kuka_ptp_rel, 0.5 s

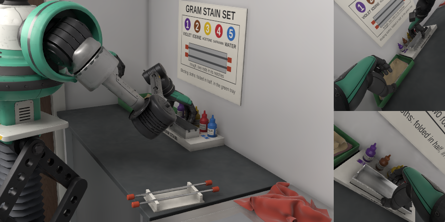R joints 40 27 -50 96 11 -84 65, 546 -121 904, 3 1 -100, 95 -31 3, 50, tips 15 13 125, 21 78 125, 4 78 125, -13 78 121, -27 74 109. L joints 23 39 -8 105 68 -71 -27, 517 211 1016, 16 -18 -97, -67 70 -24, 34, tips 15 -23 124, 21 -72 125, 4 -72 125, -13 -72 122, -27 -74 109. Torso joints 335. Base. Camera -574 -1107 1422, 70 65 -31, 69 -73 1

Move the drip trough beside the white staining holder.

R: PTP_REL {A1 -0.30, A2 -0.01, A3 -0.13, A4 -0.14, A5 -0.26, A6 0.34, A7 0.18}
R: GRIP(34.8)
L: GRIP(34.0)
